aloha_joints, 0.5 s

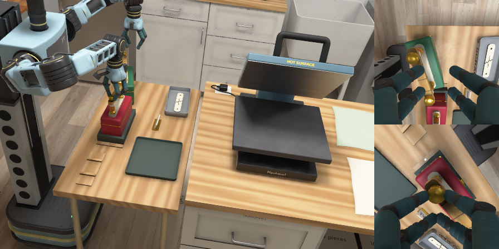R joints 122 35 -105 118 -65 82 118, 370 -78 208, 0 0 -100, -76 65 0, 18, tips 18 -17 130, 19 17 131, -19 5 127, -19 -5 126. L joints 114 72 -88 124 -69 106 55, 361 267 261, 0 0 -100, 100 -1 0, 35, tips 18 26 131, 19 -25 131, -19 -25 131, -19 25 131. Torso joints 652. Base. Camera 736 -1334 1090, -4 79 -61, 99 12 9
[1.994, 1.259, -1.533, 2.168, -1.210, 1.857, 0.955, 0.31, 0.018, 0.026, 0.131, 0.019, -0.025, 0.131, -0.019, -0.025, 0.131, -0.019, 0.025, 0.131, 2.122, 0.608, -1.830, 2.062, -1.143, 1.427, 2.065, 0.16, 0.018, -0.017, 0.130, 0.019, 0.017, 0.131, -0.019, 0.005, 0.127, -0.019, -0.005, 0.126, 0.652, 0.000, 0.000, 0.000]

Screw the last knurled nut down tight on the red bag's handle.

[1.994, 1.260, -1.533, 2.168, -1.210, 1.856, 0.955, 0.31, 0.018, 0.025, 0.131, 0.019, -0.025, 0.131, -0.019, -0.025, 0.131, -0.019, 0.025, 0.131, 2.135, 0.607, -1.841, 2.055, -1.133, 1.424, 2.165, 0.03, 0.018, 0.002, 0.122, 0.017, -0.014, 0.114, -0.019, -0.013, 0.116, -0.019, 0.012, 0.116, 0.653, 0.000, 0.000, 0.000]
